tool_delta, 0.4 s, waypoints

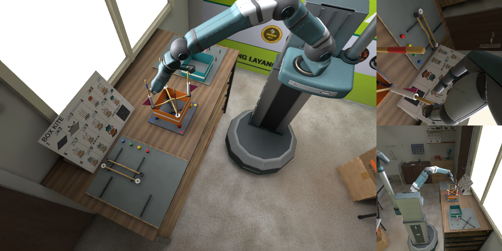R -165 764 612, -34 82 46, -55 22 -81, 14, tips 15 26 125, 15 68 126, 6 44 74. Base. Camera 1076, -3 88 48, 100 3 0

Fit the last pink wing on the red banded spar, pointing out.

R552427435512508462499t500500500i500500500m500500500 B500500500
